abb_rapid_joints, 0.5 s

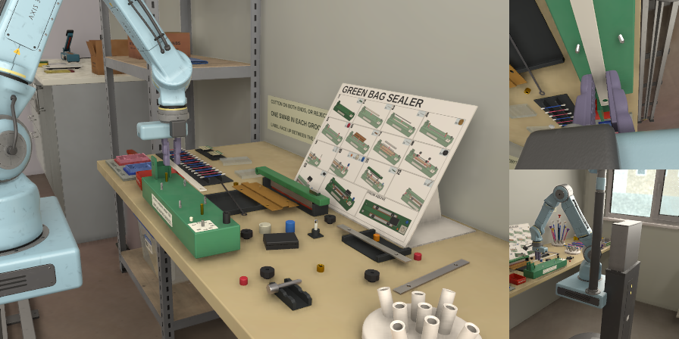R joints -35 24 -25 128 9 38 77, 428 95 118, -1 0 -100, -100 2 1, 12. Torso joints 457. Base. Camera 79 -977 417, 44 85 -28, 89 -46 0
MoveAbsJ [-35.2,23.7,-25.4,127.9,9.1,37.7,77.3], vmax, fine, tool0;
g_MoveTo 12.5;
Set_torso [456.8];
Set_base [0.0,0.0,0.0];

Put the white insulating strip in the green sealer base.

MoveAbsJ [-33.0,25.7,-23.1,129.7,12.8,33.3,75.0], vmax, fine, tool0;
g_MoveTo 0.4;
Set_base [-0.1,0.1,0.0];
